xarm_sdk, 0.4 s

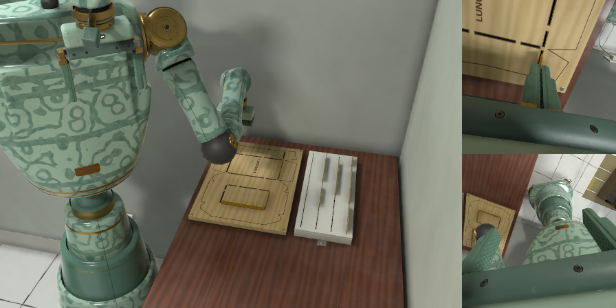R 344 56 514, 0 0 -100, 0 -100 0, 110. L -50 472 36, 1 0 -100, -58 -82 -1, 1. Base. Camera 1180 -36 961, -75 30 -59, 37 93 0
right.set_servo_cartesian([343.7, 55.8, 513.7, -179.9, -0.1, 0.0])
right.set_gripper_position(850)
left.set_servo_cartesian([-50.0, 471.7, 35.8, -179.6, -0.4, -35.3])
left.set_gripper_position(6)
base.move(0.0, 0.0, 0.0)

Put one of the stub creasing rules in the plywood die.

right.set_servo_cartesian([344.0, 55.8, 513.7, -179.8, -0.2, 0.0])
left.set_servo_cartesian([-49.2, 471.6, 27.5, -179.6, -0.3, -35.3])
left.set_gripper_position(0)
base.move(-0.1, 0.0, 0.0)
